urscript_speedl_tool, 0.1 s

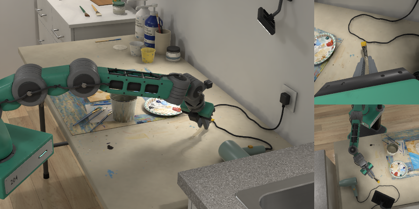R 207 940 1707, 28 82 50, 87 0 -49, 14. Camera 994, 2 45 89, 100 -4 0

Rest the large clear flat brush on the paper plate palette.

speedl(in_tool([0.096, -0.207, 0.041, 0.00, 0.00, 0.00]), a=5)
rq_move(231)
